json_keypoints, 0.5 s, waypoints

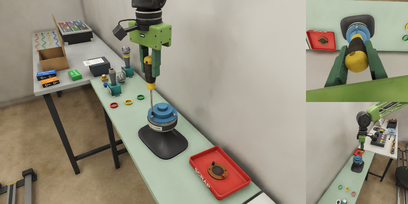R 957 -80 285, 0 0 -100, 39 92 0, 33. Base. Camera 504 -286 530, 75 33 -57, 39 -92 -2
{"arm": {"points": [957.3, -80.7, 405.2, 946.9, -104.6, 285.2, 967.4, -56.2, 285.3]}, "base": [0.0, 0.0, 0.000]}

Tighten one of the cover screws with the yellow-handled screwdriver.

{"arm": {"points": [957.0, -81.5, 405.9, 960.6, -90.4, 285.9, 952.9, -72.0, 285.9]}}
